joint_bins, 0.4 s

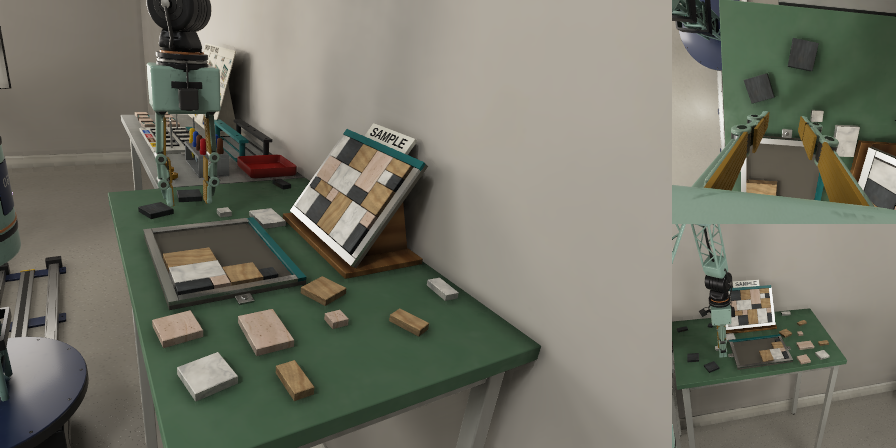R joints 39 35 128 -3 16 -123, 487 -378 63, 0 -2 -100, 100 -6 0, 60. Torso joints 164. Base. Camera 309 -1283 384, 46 80 -38, 88 -47 8

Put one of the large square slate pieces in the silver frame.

100 126 143 123 114 164 88 128 128 128 128
